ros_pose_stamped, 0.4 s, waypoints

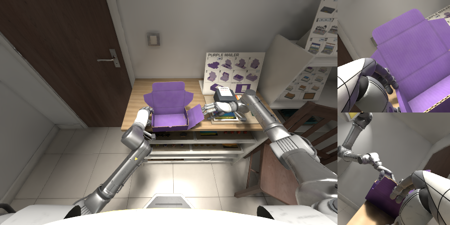R 602 -236 871, -5 70 -71, -5 71 71, 54, tips 13 16 134, 25 86 136, 7 86 135, -12 87 131. L 587 110 884, 55 -16 -82, -82 2 -57, 36, tips 14 -25 134, 25 -78 136, 7 -76 136, -11 -77 131. Base. Head 0 50. Camera 130 -1 1472, 64 0 -77, 0 -100 0
right_pose: {position: {x: 0.6016, y: -0.2364, z: 0.8707}, orientation: {x: 0.034, y: -0.924, z: -0.382, w: 0.013}}
right_gripper: {position: 0.0538}
right_thumb: {thumb_x: 0.0129, thumb_y: 0.0161, thumb_z: 0.1341}
right_index: {index_x: 0.0246, index_y: 0.0860, index_z: 0.1355}
right_middle: {middle_x: 0.0065, middle_y: 0.0861, middle_z: 0.1351}
right_ring: {ring_x: -0.0116, ring_y: 0.0867, ring_z: 0.1311}
left_pose: {position: {x: 0.5869, y: 0.1099, z: 0.8841}, orientation: {x: -0.649, y: 0.698, z: -0.260, w: 0.156}}
left_gripper: {position: 0.0361}
left_thumb: {thumb_x: 0.0143, thumb_y: -0.0248, thumb_z: 0.1339}
left_index: {index_x: 0.0249, index_y: -0.0778, index_z: 0.1357}
left_middle: {middle_x: 0.0065, middle_y: -0.0763, middle_z: 0.1357}
left_ring: {ring_x: -0.0115, ring_y: -0.0768, ring_z: 0.1314}
base: {forward: 0.0000, left: 0.0000, turn_left: 0.000}
head: {pan: 0.002, tilt: 0.871}

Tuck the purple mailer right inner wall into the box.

right_pose: {position: {x: 0.6032, y: -0.2243, z: 0.8815}, orientation: {x: 0.034, y: -0.923, z: -0.382, w: 0.013}}
right_thumb: {thumb_x: 0.0126, thumb_y: 0.0154, thumb_z: 0.1341}
right_index: {index_x: 0.0246, index_y: 0.0862, index_z: 0.1355}
right_middle: {middle_x: 0.0066, middle_y: 0.0859, middle_z: 0.1350}
right_ring: {ring_x: -0.0116, ring_y: 0.0863, ring_z: 0.1311}
left_pose: {position: {x: 0.5878, y: 0.1102, z: 0.8791}, orientation: {x: -0.651, y: 0.699, z: -0.254, w: 0.151}}
left_gripper: {position: 0.0324}
left_thumb: {thumb_x: 0.0143, thumb_y: -0.0250, thumb_z: 0.1338}
left_index: {index_x: 0.0239, index_y: -0.0707, index_z: 0.1347}
left_middle: {middle_x: 0.0065, middle_y: -0.0764, middle_z: 0.1356}
left_ring: {ring_x: -0.0114, ring_y: -0.0765, ring_z: 0.1309}
head: {pan: 0.005, tilt: 0.870}
